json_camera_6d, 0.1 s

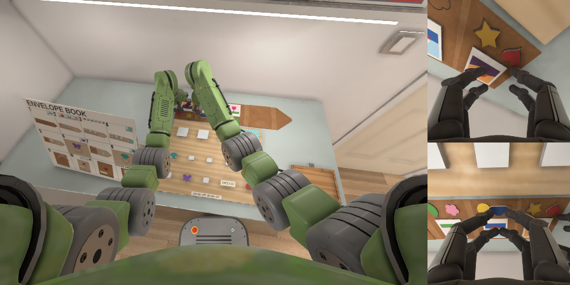R -43 -154 812, 4 33 94, -99 -11 8, 18, tips 18 -15 147, 18 18 147, -18 7 144, -18 -7 143. L -174 -197 872, 2 11 99, -91 42 -3, 39, tips 18 27 146, 18 -28 146, -18 -28 146, -18 28 146. Base. Head 0 60. Camera 688, 0 -50 -87
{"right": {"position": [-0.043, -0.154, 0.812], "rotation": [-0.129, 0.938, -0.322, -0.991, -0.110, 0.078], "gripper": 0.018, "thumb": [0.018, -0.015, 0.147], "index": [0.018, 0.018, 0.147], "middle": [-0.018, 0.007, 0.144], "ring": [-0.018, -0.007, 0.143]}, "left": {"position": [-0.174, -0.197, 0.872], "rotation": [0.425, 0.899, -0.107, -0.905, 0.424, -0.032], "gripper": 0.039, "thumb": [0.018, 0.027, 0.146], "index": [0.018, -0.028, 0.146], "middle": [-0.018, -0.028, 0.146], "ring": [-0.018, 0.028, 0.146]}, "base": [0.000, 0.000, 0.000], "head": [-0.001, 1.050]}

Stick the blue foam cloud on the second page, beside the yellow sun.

{"right": {"position": [-0.054, -0.158, 0.837], "rotation": [-0.130, 0.942, -0.310, -0.991, -0.115, 0.066], "gripper": 0.003, "thumb": [0.018, -0.007, 0.144], "index": [0.018, 0.005, 0.143], "middle": [-0.018, 0.005, 0.143], "ring": [-0.018, -0.005, 0.143]}, "left": {"position": [-0.174, -0.194, 0.878], "rotation": [0.425, 0.899, -0.109, -0.905, 0.425, -0.026], "gripper": 0.044, "thumb": [0.019, 0.032, 0.147], "index": [0.018, -0.028, 0.146], "middle": [-0.018, -0.028, 0.146], "ring": [-0.018, 0.028, 0.146]}, "base": [0.000, 0.000, 0.000], "head": [-0.001, 1.048]}
